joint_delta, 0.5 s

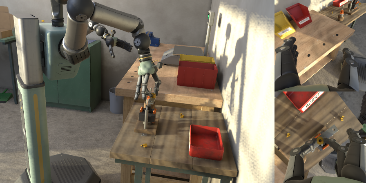R joints 23 135 -24 129 -72 12 -77, 307 -584 179, 8 -38 -92, -98 -21 0, 15, tips 0 -17 144, 23 78 145, 0 15 146, -23 84 143. L joints 50 55 -26 128 -65 8 158, 493 78 205, 29 -83 -48, -95 -19 -25, 126, tips 0 76 145, 23 -74 147, 0 -74 147, -23 -74 147. Torso joints 614. Camera -352 -1507 621, 49 79 -36, 86 -51 5

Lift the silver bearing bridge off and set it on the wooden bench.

R410408442316565430376486t500517493i500500500m500475488r500505497 L500500500501500500500500
